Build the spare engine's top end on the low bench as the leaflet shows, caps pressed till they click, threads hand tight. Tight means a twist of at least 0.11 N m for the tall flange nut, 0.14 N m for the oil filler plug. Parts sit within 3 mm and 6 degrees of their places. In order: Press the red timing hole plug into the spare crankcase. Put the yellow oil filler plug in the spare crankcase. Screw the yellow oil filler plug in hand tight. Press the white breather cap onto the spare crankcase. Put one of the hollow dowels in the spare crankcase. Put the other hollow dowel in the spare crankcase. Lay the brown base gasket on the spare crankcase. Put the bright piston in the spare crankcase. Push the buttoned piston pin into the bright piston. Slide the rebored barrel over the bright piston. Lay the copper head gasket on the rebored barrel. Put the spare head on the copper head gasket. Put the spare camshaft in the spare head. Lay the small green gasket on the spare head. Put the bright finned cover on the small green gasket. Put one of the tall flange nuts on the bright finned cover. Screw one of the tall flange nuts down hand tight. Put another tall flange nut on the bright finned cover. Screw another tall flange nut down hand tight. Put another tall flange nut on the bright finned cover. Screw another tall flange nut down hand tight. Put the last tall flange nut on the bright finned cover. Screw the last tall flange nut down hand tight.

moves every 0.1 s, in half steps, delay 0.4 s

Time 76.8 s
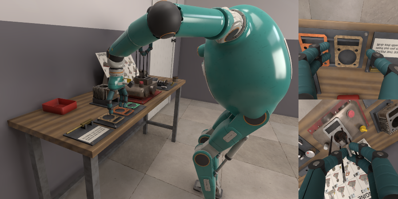C520 R492531537475597503419481444000t500492645i512509647m488503645e553485592 L466580436500600499458499409070t500545646i512457647m488457647e509492383

R504546498511500527500
R504548498511500524500t500502499
R503550500511500522500t500501500i500495498m500501500
R503550500507500516500
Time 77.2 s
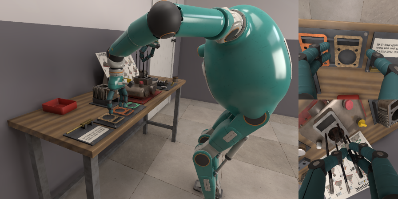C520 R493539536457589512424471442000t500492645i512509647m488503645e555488594 L466580436500600499458499409070t500545646i512457647m488457647e509492383

R503548500504500511500
R503546500503500505500e500522497
R500544500
R500536500
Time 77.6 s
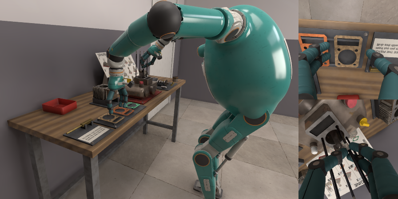C520 R493550536441579519430462439000t500491645i512509647m488504645e555497595 L466580436500600499458499409070t500545646i512457647m488457647e509492383

R500530500
R500524500
R500518500
hold
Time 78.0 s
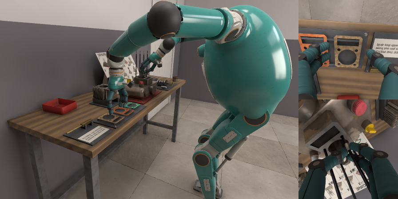C520 R493558536439577520431461439000t500491646i512509647m488504645e555501594 L466580436500600499458499409070t500545646i512457647m488457647e509493383

R502502501
hold
hold
Ri500497498 L500522500
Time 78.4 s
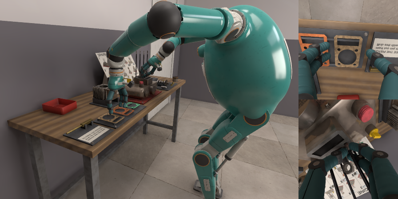C520 R493563536439577520431461439000t500491646i512509647m488504645e555504593 L466580436500600499458499409070t500545646i512457647m488457647e509492383

Rt500501500i500499500 L500540500500502500500e494514508
R499500502500498500500t500499500i500501500m500501500 L500542500
Rt500497500i500502500m500502500 L499532502
R500498500502498501500t500496500i500503500m500504500 L502528501
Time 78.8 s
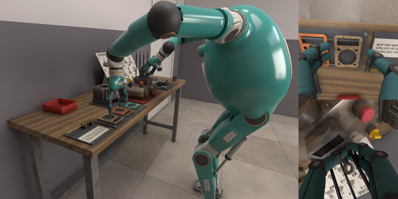C520 R493563536439577520431461439000t500491646i512509647m488504645e556504593 L466581437500600499458499409070t500545646i512457647m488457647e509492383

Rt500495500i500504500m500505500 L500522500
R500494497500500500500t500489500i500511500m500514501 L500514500
R502490494498502499500t500482500i500518500m500521501
R508486481t500476500i500523500m500527501
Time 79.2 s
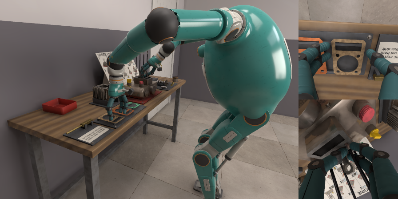C520 R493563536439577519432461438002t500489646i512511647m488506645e556504594 L467589437501600499457499410070t500545646i512457647m488457647e508496385

R514484467
R517482463i500510499
R520482462499502502500
R527482470494504501500
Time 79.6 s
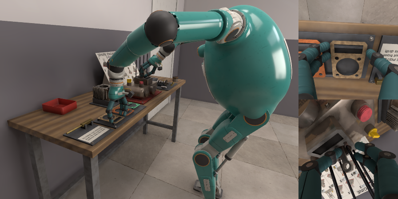C520 R494561535439577519432461438030t500475646i512524647m488521646e555504593 L466591437500600499457499410070t500545646i512457647m488457647e507498386

R539480480486506499500
R562478499473510496500e528502538
R581478524459516493500e557506569
R579484561449522490500e601508607
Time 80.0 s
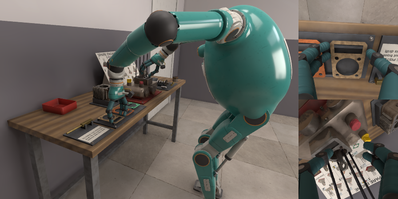C520 R498557528439577519431460439059t500461646i512537647m488537646e552503589 L466591437500600499457499410071t500545646i512457646m488457647e507498386

R570494595443526488500e647502627
R556502615443528485500e678482623
R543510622445526482500
R524524623445526479500
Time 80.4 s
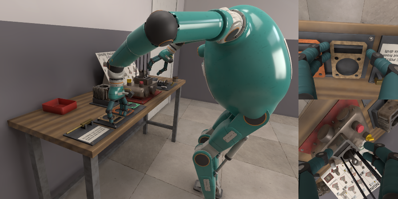C520 R514553532444583503423450461059t500461646i512538646m488537646e564505603 L466591437500600499457499410071t500545646i512456646m488457647e508498386

R504540622445528476500
R483554617446528474500
R468562613448526476500
R465566608452524474500 Li500501500
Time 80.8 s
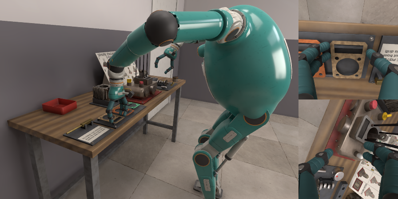C520 R523554553453586482413451494059t500461646i512538646m488537646e592501621 L467591437500600499457499410071t500545646i512457647m488457647e508498386

R466566599456522472500
R471560584462520474500
R476548568471516479500
R487528541483510486500
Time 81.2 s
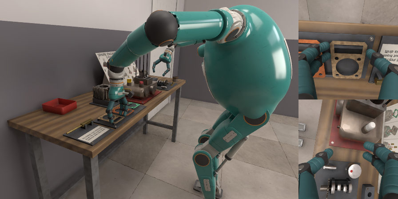C520 R519568580464581454408477530059t500461646i512538646m488537646e610502625 L467591437500600499457499410071t500545646i512456647m488457647e508498386

hold
R499502502
R500502500
Lt500497500i500504500m500503500
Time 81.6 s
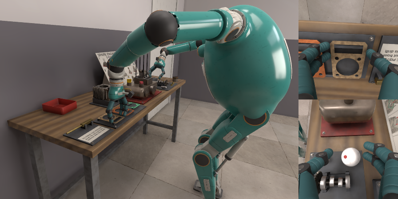C520 R514577593471575440410499543059t500461646i512538646m488537646e603512622 L467591437500600499457499410071t500545646i512457646m488457647e508498386

Lt500495500i500505500m500505500
Li500505500
Lt500495500i500505500m500505500
Lt500495500i500505500m500505500
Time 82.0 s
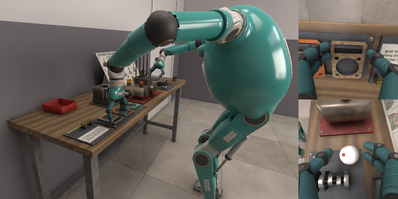C520 R514578594471575440410500544059t500461646i512538646m488537646e602513621 L466591437500600499457499410070t500544646i512457646m488457647e507498386

Lt500495500i500505500m500505500
Lt500495500i500505500m500505500
Lt500495500i500505500m500505500
Lt500499500i500501500m500501500
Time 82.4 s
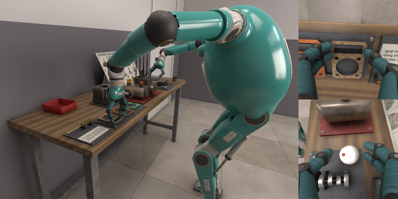C520 R514578594471575440410500544059t500461646i512538646m488537646e602513621 L466591437500600499457499410059t500538646i512462646m488463647e507498386

Lt500495499i500503500m500503499
Lt500492498i500505499m500506499
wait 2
L502464501
L502426507m500506499
L507402529
L516400554
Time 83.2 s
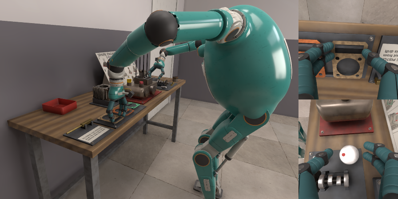C520 R514578594471575440410500544059t500461646i512538646m488537646e602513621 L466591437500600499457499410054t500536646i512464646m488465647e508498386

L524408576
L528416589
L531422595
L530422596e463494552
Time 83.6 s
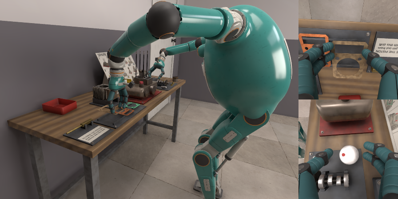C520 R514578594471575440410500544059t500461646i512538646m488537646e602513621 L468576441500600499457499410054t500536646i512464646m488464647e508490385

L530422596
L530422596
L531424595
L531424595
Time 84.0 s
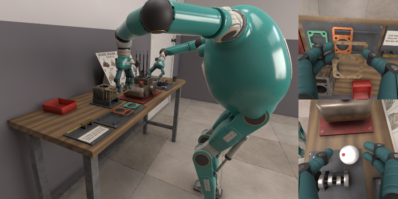C520 R514578594471575440410500544059t500461646i512538646m488537646e602513621 L473558460500600499457499410054t500536646i512464646m488464647e501489393

R500500500 L531424595
L530422596
L530426596e481466597
L530430599e491446598
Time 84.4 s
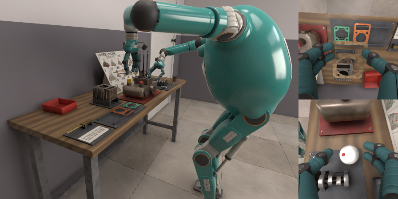C520 R514578594471575440410500544059t500461646i512538646m488537646e602513621 L480541480500600499457499410054t500536646i512464646m488464647e493488410

L535444606502500501500e498450604
L539460611e505464609
L540484612
L540494612
